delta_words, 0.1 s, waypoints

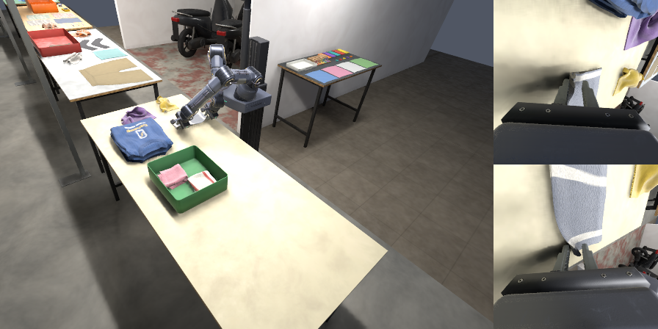R -211 1011 1711, -39 79 48, -50 -62 61, 24. L -382 1012 1570, -39 79 48, -50 -62 61, 24. Base. Camera 1045, 5 64 76, 100 -8 0

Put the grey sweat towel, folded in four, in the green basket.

R right 10 up 10 near 15 tipaway 0 L right 10 up 10 near 15 tipaway 0 B500500500
